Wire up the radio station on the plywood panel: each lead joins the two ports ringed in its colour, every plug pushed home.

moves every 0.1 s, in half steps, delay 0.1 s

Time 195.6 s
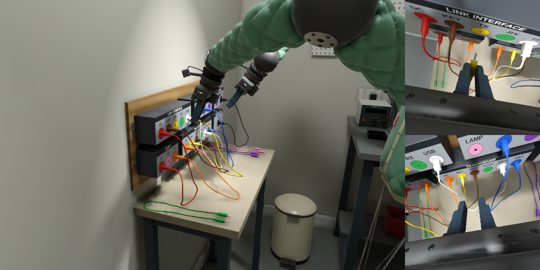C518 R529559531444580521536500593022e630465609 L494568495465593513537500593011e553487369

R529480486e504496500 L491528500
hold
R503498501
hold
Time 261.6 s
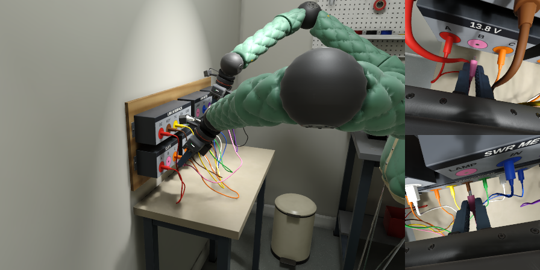C518 R509573545465593513536500593012e623471608 L482601484445581521536500593012e547516357

L481496511
L486496509
L487496506
L487496506e489500523
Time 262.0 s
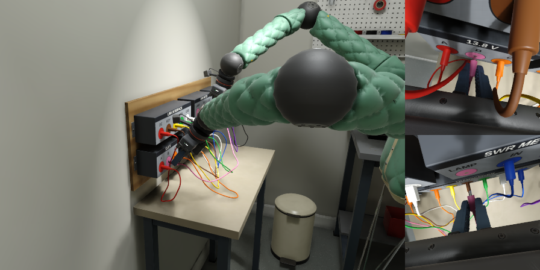C518 R509573545465593513536500593012e623471608 L477601485445581521536500593012e545516360

L484496508
L482496509
L484498508
hold
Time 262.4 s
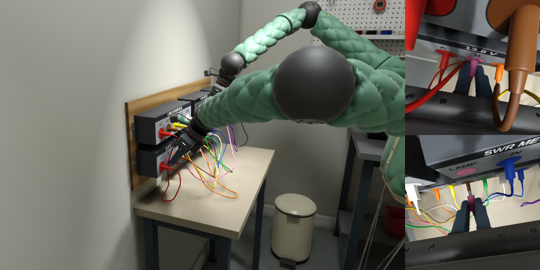C518 R509573545465593513536500593012e622471608 L476601486446582521536500593012e545515362

hold
L496498502
L503498501502500504511
hold
L503498501
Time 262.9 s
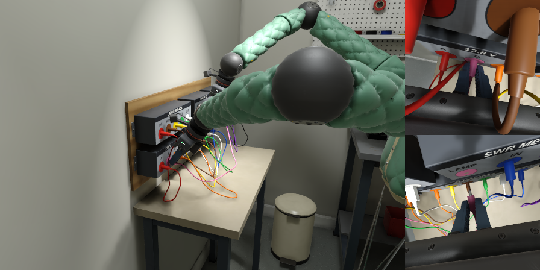C518 R509573545465593513536500593012e622471608 L476601486445581521536500593012e545516361

hold
R503494501
R493494508
R482496513
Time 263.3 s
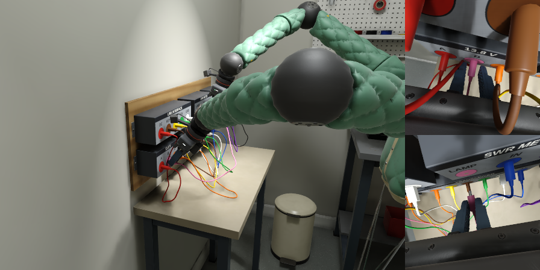C518 R509573546465593513536500593012e623471608 L476601486445581521536500593023e545516361

R476498514
R475498512
R482496509
R486496509
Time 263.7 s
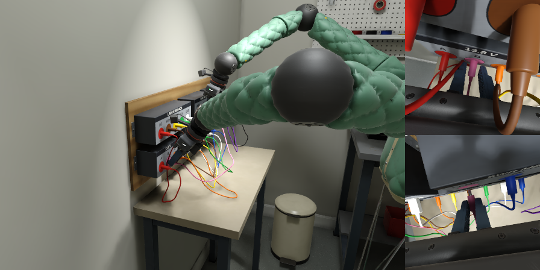C518 R503573548465593513536500593012e620474608 L475602486445581521536500593023e545516361

R490496507
R488498508
R486498509
R485498509501500502500
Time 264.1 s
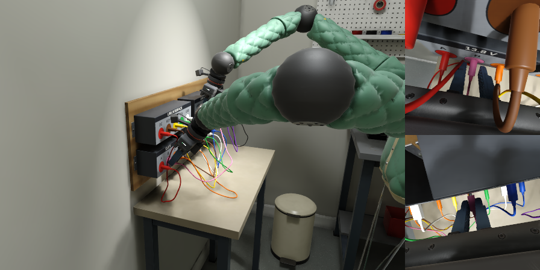C518 R501573549466593513536500593012e619475608 L476601486445581521536500593023e545516361

R486498509
hold
hold
hold
hold
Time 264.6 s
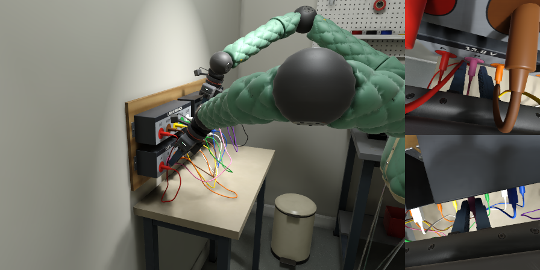C518 R500573549466593513536500593012e618476608 L476601486445581521536500593023e545516361

L503494501
hold
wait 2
R495498504
R502498504502500504511
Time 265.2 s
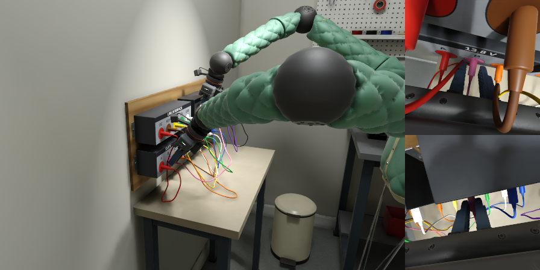C518 R500572549467593513536500593012e618476608 L476601486445581521536500593023e545516361

hold
hold
hold
R507492501 L506492499
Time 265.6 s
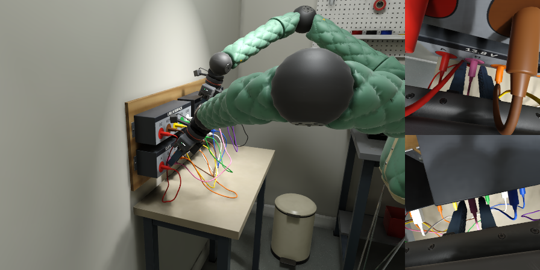C518 R499573549466593514536500593023e618476608 L475601486445581521536500593023e545516361

R511482499 L517474494
R515468495 L532452489e509484491
R521450492 L548430484e518476478
R527438492499500503500 L559414479e526470470
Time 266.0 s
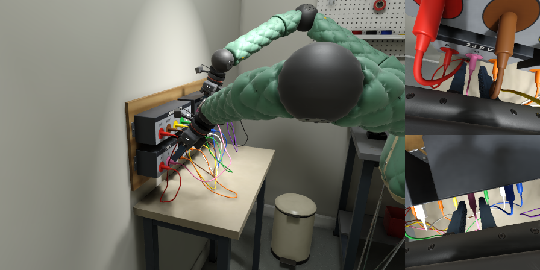C518 R501569549465593514536500593023e620474608 L480595484445581521536500593023e547514358

R532440489502500510500 L563408475e529472467
R538446487508500516500 L564406476e529472468
R545450483510500522500e534454484 L564406476e529474468
R554452479511500528507e542452487 L564406476501500502507e531478468
